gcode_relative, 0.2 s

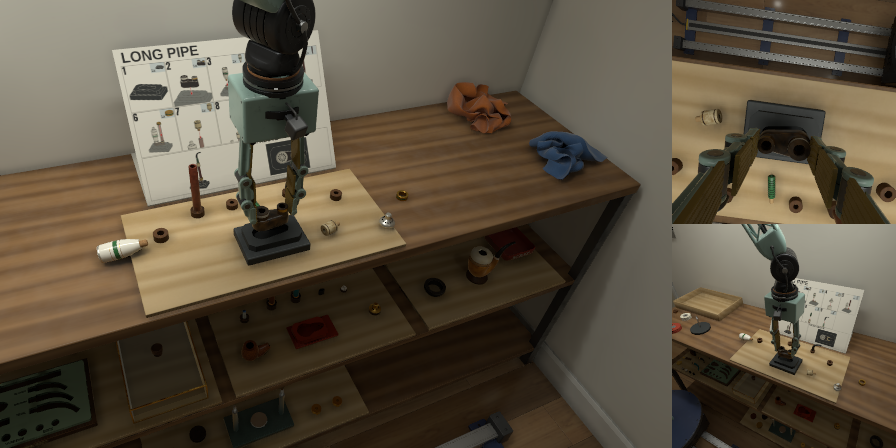R 714 359 107, 0 0 -100, -100 1 0, 62. Camera 453 -324 732, 37 64 -67, 90 -43 9

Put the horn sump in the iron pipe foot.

G91 G1 X-0.2 Y-0.1 Z-11.7 A0.5 B0.2 C0.5 S52.8
